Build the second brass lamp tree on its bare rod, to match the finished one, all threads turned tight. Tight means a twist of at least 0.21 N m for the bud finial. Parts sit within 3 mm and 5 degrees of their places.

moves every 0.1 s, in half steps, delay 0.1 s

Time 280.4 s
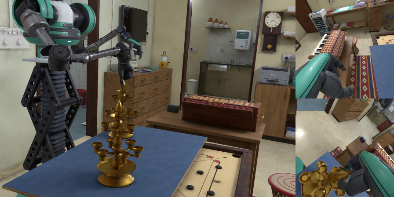C512 R467566659501600499516501599012t516528624i516567625m507544564r490541557l478540552e400528588 L479532753502593464400500493028t515483624i515424626m507457574r490460566l478461560e380530769

R500500500500600500500t501516495i502484495r500501499l500501499
R500500500500608498500r499501499
R500500500500610498500
R500498498500610498500r500501499
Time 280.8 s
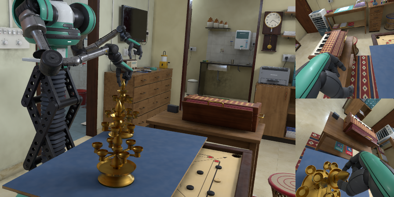C512 R467566659500600499575501566012t516528624i516567625m507545563r490542556l478542551e391534587 L479532753502593464400500493028t515483624i515424626m507457574r490460566l478461560e380530769

R500498498500610500500
R502498498500610500500
R502498498500608498500
R500498498500608498500
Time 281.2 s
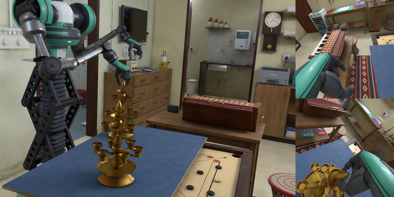C512 R467566659500600500600500496012t516528624i516566625m507545563r490543556l478542551e386542599 L479532753502593464400500493028t515483624i515424626m507457574r490460566l478461560e380530769

R500498498500610500500
R502498498500610500500t502517495i502484495
R500498498498582500500t501509498i501492498
R500498498498540500500t500501500i500501500
